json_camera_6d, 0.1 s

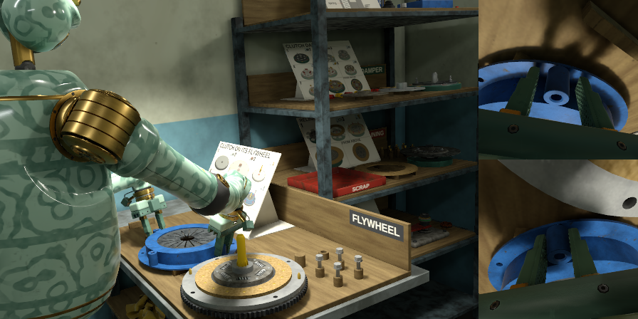R -49 263 1398, -17 91 38, -63 19 -75, 26. L -267 244 1577, 30 95 -1, 63 -19 75, 44. Base. Camera 577, -7 -98 -19
{"right": {"position": [-0.049, 0.263, 1.398], "rotation": [0.758, 0.370, -0.537, -0.628, 0.194, -0.754], "gripper": 0.026}, "left": {"position": [-0.267, 0.244, 1.577], "rotation": [-0.714, 0.236, 0.659, 0.630, -0.192, 0.752], "gripper": 0.044}, "base": [0.000, 0.000, 0.000]}

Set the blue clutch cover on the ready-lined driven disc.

{"right": {"position": [-0.049, 0.262, 1.397], "rotation": [0.758, 0.370, -0.537, -0.628, 0.193, -0.754], "gripper": 0.000}, "left": {"position": [-0.267, 0.244, 1.576], "rotation": [-0.714, 0.236, 0.659, 0.630, -0.192, 0.752], "gripper": 0.004}, "base": [0.000, 0.000, 0.000]}
